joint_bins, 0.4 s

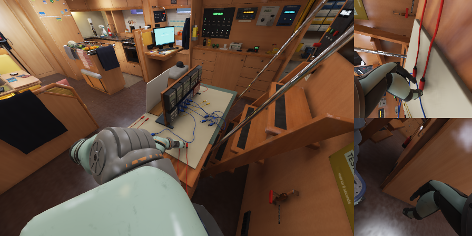R joints -27 31 -25 74 12 1 12, 131 -339 610, 0 0 -100, 99 17 0, 13, tips 13 22 105, 13 57 105, 6 37 62. L joints -41 46 1 118 8 -25 -2, 250 465 856, 36 56 -75, -84 54 -1, 10, tips 12 -23 105, 13 -55 105, 5 -37 62. Torso joints 352. Base. Head 62 42. Camera 45 74 1488, 33 66 -68, 88 -47 -3

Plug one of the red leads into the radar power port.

128 128 128 128 128 128 128 40 128 128 128 128 128 128 128 128 128 131 124 125 121 124 133 126 32 128 128 128 128 128 128 128 128 128 128 128 128 128 128 128
